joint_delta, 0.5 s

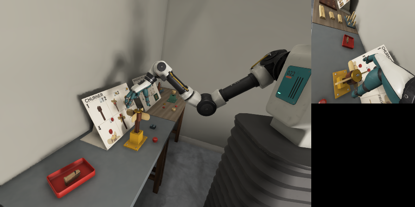R joints 38 10 89 29 -93 -24, 592 -239 248, 1 2 -100, 86 51 2, 96, tips 16 -12 123, 24 106 124, 6 105 125, -10 40 66, -21 39 60. Torso joints 443. Base. Camera 475 472 563, 3 -92 -38, -99 -8 11

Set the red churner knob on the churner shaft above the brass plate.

R462513577498476545473t499518501i500484501m500484500r500500500l500500499 B500500500
